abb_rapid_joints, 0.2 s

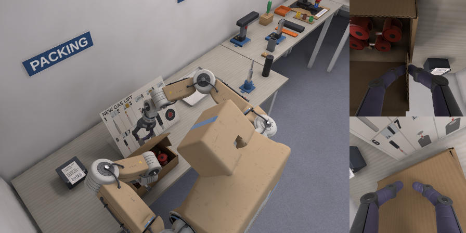R joints 112 7 -126 74 -42 21 -68, 533 -81 181, 22 27 -94, -54 -76 -35, 16, tips 0 -16 146, 0 16 146. L joints 108 2 -117 118 -73 -36 115, 441 92 160, 65 -7 -76, 5 100 -5, 0, tips 0 6 145, 0 -7 146. Torso joints 475. Base. Camera -166 434 1276, 45 -50 -74, -77 -64 -4
T_ROB_R: MoveAbsJ [112.2,6.9,-126.0,73.5,-41.8,21.2,-68.3], vmax, fine, tool0;
T_ROB_R: g_MoveTo 15.8;
T_ROB_R: Set_thumb [0.0,-16.3,146.2];
T_ROB_R: Set_index [0.0,16.0,146.4];
T_ROB_L: MoveAbsJ [108.2,1.6,-117.4,117.8,-72.5,-36.2,115.1], vmax, fine, tool0;
T_ROB_L: g_MoveTo 0.0;
T_ROB_L: Set_thumb [0.0,6.0,145.4];
T_ROB_L: Set_index [0.0,-7.5,146.2];
Set_torso [474.5];
Set_base [0.0,0.0,0.0];

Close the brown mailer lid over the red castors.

T_ROB_R: MoveAbsJ [111.1,1.8,-128.8,66.6,-38.1,27.3,-80.1], vmax, fine, tool0;
T_ROB_R: g_MoveTo 15.9;
T_ROB_R: Set_thumb [0.0,-17.1,146.4];
T_ROB_R: Set_index [0.0,16.1,146.3];
T_ROB_L: MoveAbsJ [108.2,1.6,-117.4,117.8,-72.4,-36.2,115.0], vmax, fine, tool0;
T_ROB_L: g_MoveTo 0.2;
T_ROB_L: Set_thumb [0.0,-9.7,137.1];
T_ROB_L: Set_index [0.0,15.4,133.4];
Set_base [0.1,0.1,0.0];
